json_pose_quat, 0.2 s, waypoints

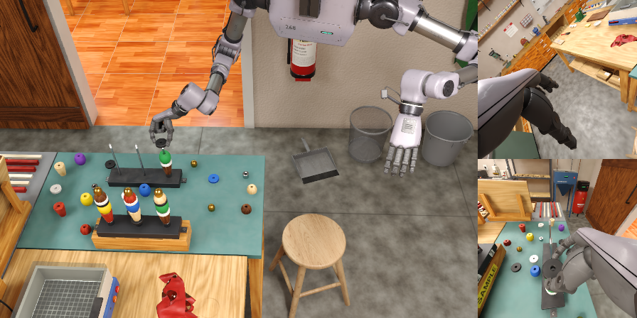R 379 -471 224, 51 -1 -86, -12 -99 -6, 27, tips 16 14 125, 22 68 126, 5 45 65, -12 43 58, -28 39 53. L 418 341 434, 0 0 -100, -100 0 0, 96, tips 15 12 123, 26 -105 124, 5 -106 125, -16 -106 122, -40 -102 103. Base. Camera 1455 284 1482, -63 -26 -73, -34 94 -5
{"right": {"position": [0.379, -0.471, 0.224], "rotation": [0.014, -0.962, 0.068, -0.263], "gripper": 0.027, "thumb": [0.016, 0.014, 0.125], "index": [0.022, 0.068, 0.126], "middle": [0.005, 0.045, 0.065], "ring": [-0.012, 0.043, 0.058], "little": [-0.028, 0.039, 0.053]}, "left": {"position": [0.418, 0.341, 0.434], "rotation": [0.000, -0.707, 0.707, 0.000], "gripper": 0.096, "thumb": [0.015, 0.012, 0.123], "index": [0.026, -0.105, 0.124], "middle": [0.005, -0.106, 0.125], "ring": [-0.016, -0.106, 0.122], "little": [-0.040, -0.102, 0.103]}, "base": [0.000, 0.000, 0.000]}

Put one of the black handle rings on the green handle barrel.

{"right": {"position": [0.379, -0.471, 0.217], "gripper": 0.012, "thumb": [0.017, 0.022, 0.124], "index": [0.021, 0.061, 0.124]}, "left": {"position": [0.418, 0.341, 0.433]}}
